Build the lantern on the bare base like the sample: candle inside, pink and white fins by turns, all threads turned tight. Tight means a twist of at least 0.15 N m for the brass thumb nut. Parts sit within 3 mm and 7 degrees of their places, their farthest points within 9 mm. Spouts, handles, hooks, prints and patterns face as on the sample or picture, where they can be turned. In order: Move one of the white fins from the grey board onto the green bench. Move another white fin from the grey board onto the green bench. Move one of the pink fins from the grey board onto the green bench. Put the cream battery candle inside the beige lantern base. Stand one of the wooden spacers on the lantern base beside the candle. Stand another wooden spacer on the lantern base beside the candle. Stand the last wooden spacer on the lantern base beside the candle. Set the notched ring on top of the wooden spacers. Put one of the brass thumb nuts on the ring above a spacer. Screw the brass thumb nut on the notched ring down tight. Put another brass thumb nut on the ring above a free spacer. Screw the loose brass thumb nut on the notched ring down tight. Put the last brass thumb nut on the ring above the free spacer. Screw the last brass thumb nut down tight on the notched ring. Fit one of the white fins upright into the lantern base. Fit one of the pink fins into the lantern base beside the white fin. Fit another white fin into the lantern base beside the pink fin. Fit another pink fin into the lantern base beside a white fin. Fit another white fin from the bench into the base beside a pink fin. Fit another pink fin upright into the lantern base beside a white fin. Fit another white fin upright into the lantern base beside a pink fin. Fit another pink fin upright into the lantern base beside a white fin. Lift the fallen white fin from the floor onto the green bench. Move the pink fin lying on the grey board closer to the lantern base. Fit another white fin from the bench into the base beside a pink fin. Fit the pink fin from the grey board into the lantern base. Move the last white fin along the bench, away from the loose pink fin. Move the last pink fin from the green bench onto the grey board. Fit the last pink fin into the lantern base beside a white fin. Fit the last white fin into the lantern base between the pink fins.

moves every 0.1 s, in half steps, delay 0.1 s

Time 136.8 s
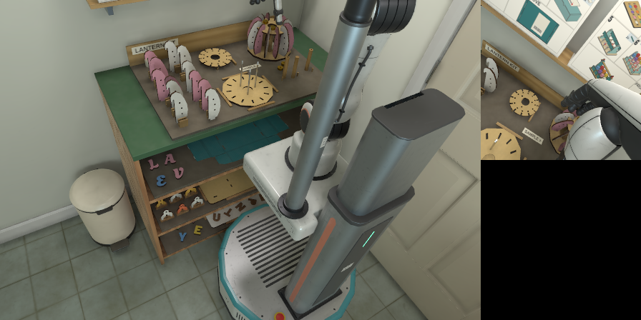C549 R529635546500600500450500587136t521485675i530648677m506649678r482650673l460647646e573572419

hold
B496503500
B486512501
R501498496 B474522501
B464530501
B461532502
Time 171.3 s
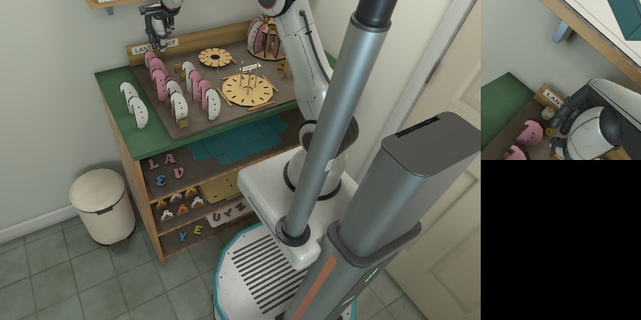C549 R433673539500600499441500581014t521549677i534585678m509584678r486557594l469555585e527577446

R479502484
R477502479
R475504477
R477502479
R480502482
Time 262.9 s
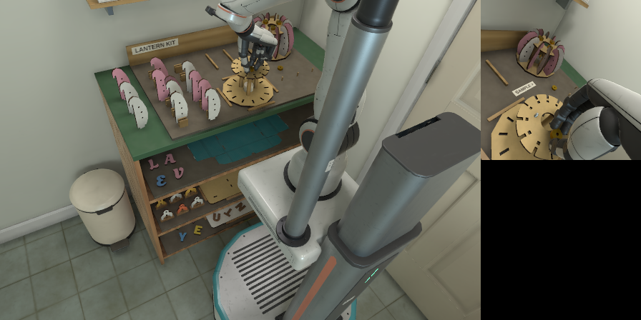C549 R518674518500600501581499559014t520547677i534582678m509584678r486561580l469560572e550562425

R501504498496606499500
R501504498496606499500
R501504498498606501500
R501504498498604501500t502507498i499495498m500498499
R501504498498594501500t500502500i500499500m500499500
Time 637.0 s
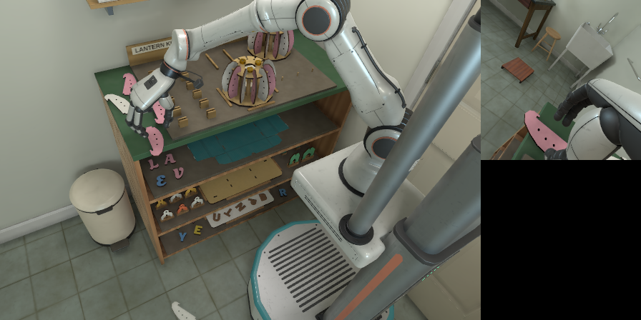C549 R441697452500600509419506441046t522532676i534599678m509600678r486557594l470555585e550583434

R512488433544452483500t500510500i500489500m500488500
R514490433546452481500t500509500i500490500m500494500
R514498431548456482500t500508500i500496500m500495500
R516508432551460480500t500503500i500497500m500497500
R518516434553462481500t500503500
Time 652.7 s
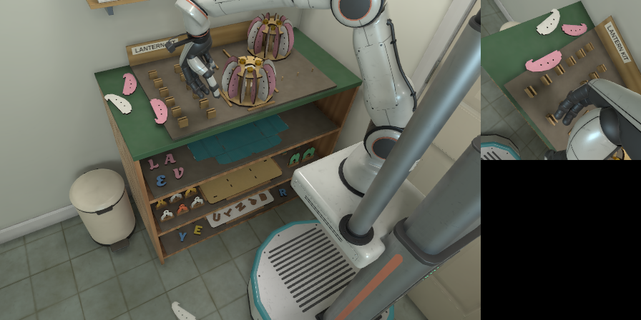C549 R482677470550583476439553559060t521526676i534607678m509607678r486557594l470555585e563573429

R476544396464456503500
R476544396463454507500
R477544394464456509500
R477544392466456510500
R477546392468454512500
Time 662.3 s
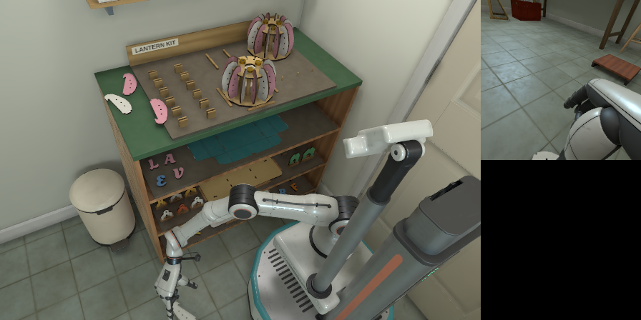C549 R462878374535591478447500415100t521484675i521649676m508562606r486557594l470555585e518741415

hold
hold
R500506500e500510500
R500518500e500522500
R502532499e500536500
R502544499e500548500
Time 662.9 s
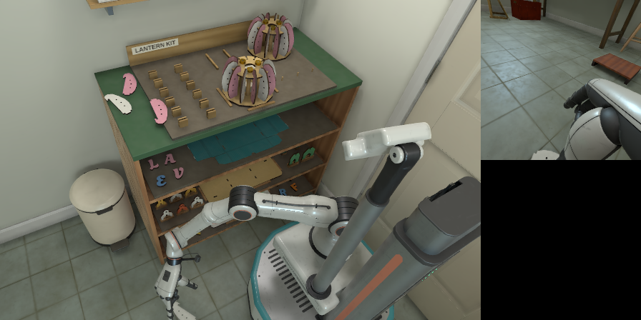C549 R462882374535591478447500415100t521484675i521649676m508562606r486557594l470555585e518745415

R502554501e500558500
R500550500e500556500
R500548500e500552500
R500542500e500546500
R500542500e500546500
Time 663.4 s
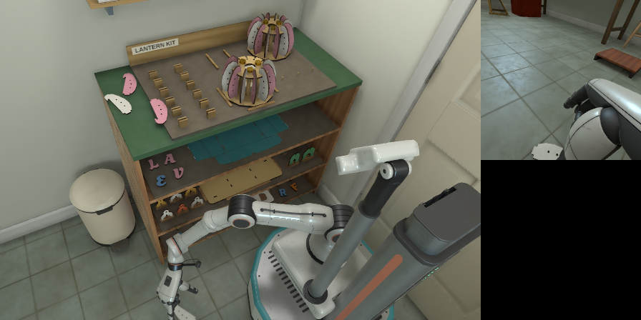C549 R462896374535591478447500415100t521484675i521649676m508562606r486557594l470555585e518759415

R500540500e500546500
R500534500e500538500
R500518500e501522498
hold
hold
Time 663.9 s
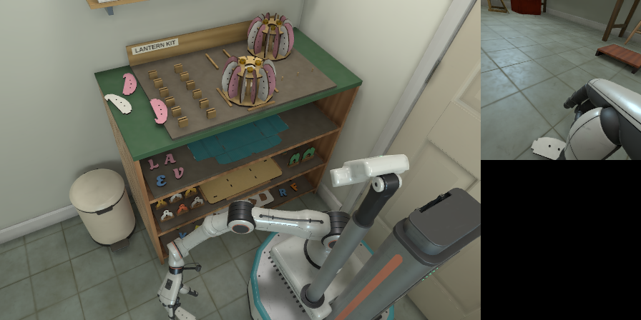C549 R462903374535591478447500415100t521484675i521649676m508562606r486557594l470555585e518766415

hold
hold
hold
R500502500t500505502i500495502
R500504500t500511501i500489502
R500504500t500512501
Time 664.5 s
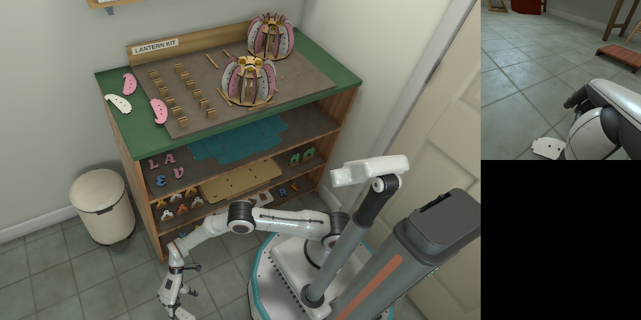C549 R462903374535591478447500415096t521486676i521646677m508562606r486557594l470555585e518766415

R499504502t500512500i500490500
R499506502i500489500
R500506500i500489500
R498504499t500502498i500488500
R498504499t500507500i500489500
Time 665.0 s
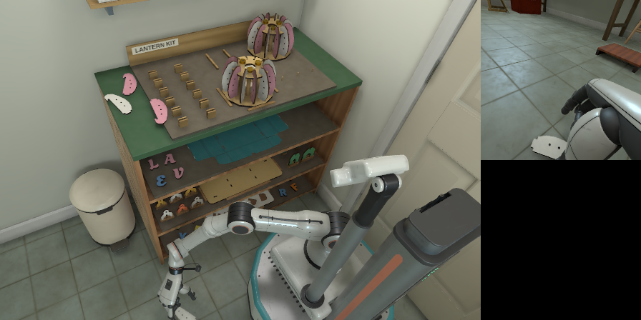C549 R462905374535591478447500415072t522501677i521627678m508562606r486557594l470555585e518768415

R500504500t500512500i500489500
R500504500t500512500i500488500
R498504499t500511500i500488500
R500506500t500511500i500488500
R500506500t500511500i500488500
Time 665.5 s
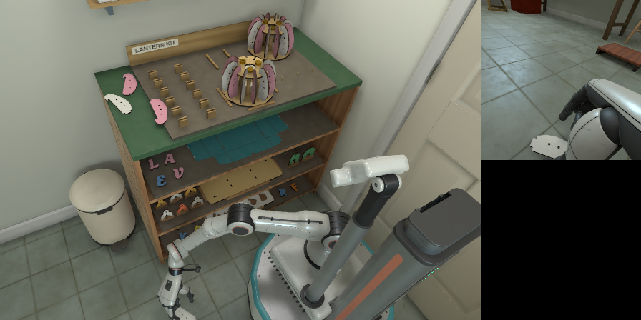C549 R461906374535591478447500415048t522516677i521609678m508562606r486557594l470555585e518770415

R499504502t500510500i500494500
R499504502t500510500i500494500
R500504500t500510500
R498504499t500502499i500495499m500500499
R498504499t501513497i502483496m500500497r500500497l500500498
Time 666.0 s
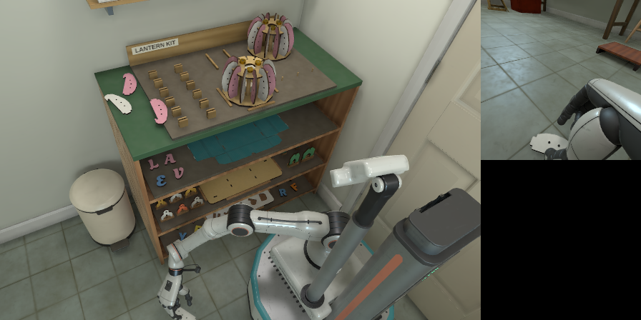C549 R461908374535591478447500415027t522532677i522599678m508562606r486557594l470555585e518772415

R500504500t500503500i500499500m501500500r499500500l500500501
R500504500t500509499i500493499m500500499r500500499l500500499
R498504499t501518496i501485496m500500497r500501497l500501497
R500504500t499499500i499502500m500500501r500500501l501500500
R500504500t499493502i498510502l500500501
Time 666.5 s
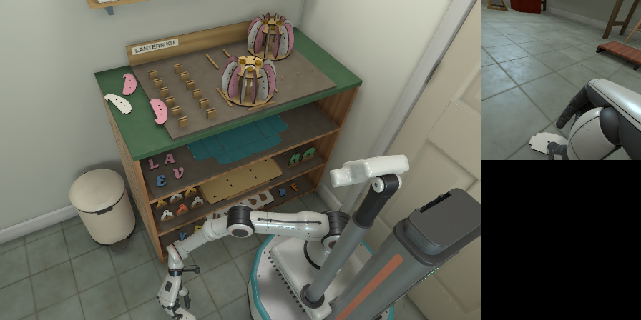C549 R461910374535591478447500415003t522547674i523582675m509562602r486558591l470556582e518774415

R499504502
R498504501i499507501l500500501
R498504499
R500504500
R500506500
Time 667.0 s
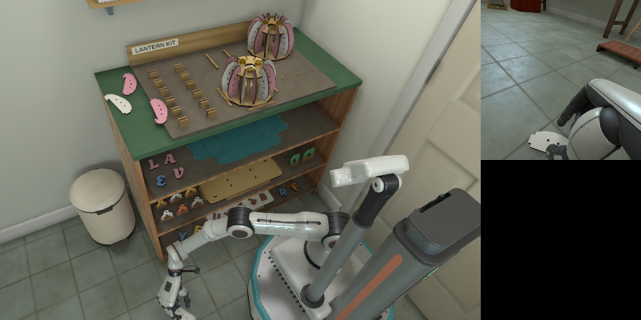C549 R460911374535591478447500415023t521535677i521597678m509562605r486557594l470555585e518776416

R500506500
R500504500
R498502499
R498502501
R500504500
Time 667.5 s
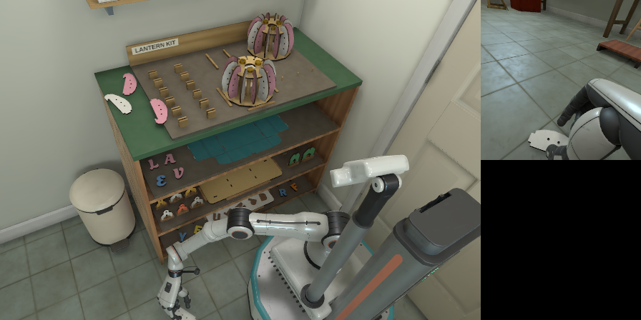C549 R460913374535591478447500415023t521535677i521597678m509562605r486557594l470555585e518778416

R500504500
hold
hold
R500498500
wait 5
R498498499
hold
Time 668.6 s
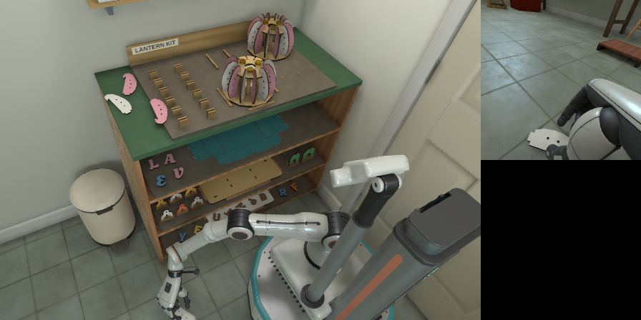C549 R460914374535591478447500415023t521535677i521597678m509562605r486557594l470555585e518779416

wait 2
R500500500
R498504499
R496506499
R494508498
R494508498499498502500
